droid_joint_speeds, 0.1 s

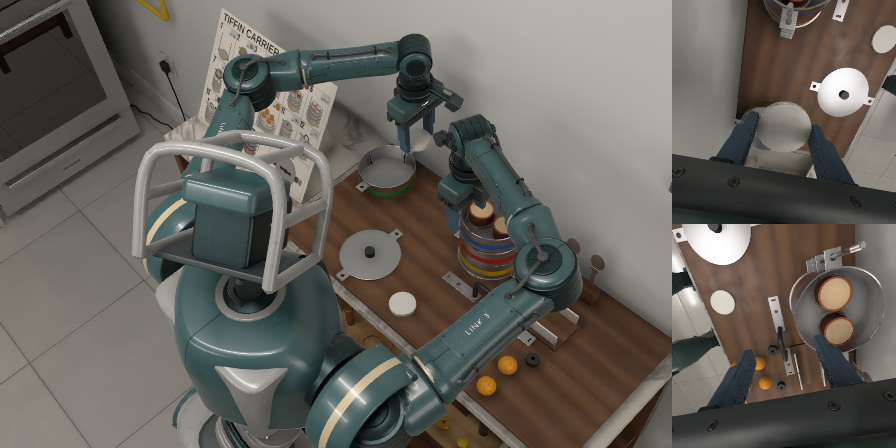R joints 104 11 -98 79 104 -87 -24, 488 -3 232, 1 0 -100, 100 2 1, 66. L joints 105 31 -100 74 103 -92 -49, 553 189 254, 0 0 -100, -100 1 0, 55. Torso joints 383. Base. Camera -217 -587 1378, 36 51 -78, 74 -67 -10

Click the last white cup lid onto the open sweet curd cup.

[0.13, -0.08, 0.08, 0.84, 0.05, 0.11, 0.95, 0.40, -0.04, -0.64, 0.05, -0.41, 0.06, 0.01, 0.23, 0.59, 0.003, 0.000, 0.000, 0.00]
